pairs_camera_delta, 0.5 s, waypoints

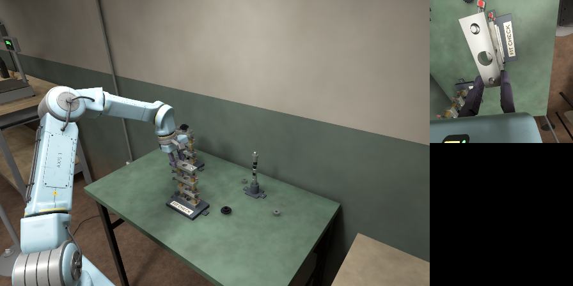R -151 76 1092, 21 91 35, -63 40 -66, 30. Base. Camera 767, -5 -88 -47

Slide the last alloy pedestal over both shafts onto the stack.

position x=+0 y=+7 z=+4 rotation rx=+0.0 ry=+0.0 rz=-0.1 grip=-28 | base forward=+0 left=+0 turn_left=+0.0
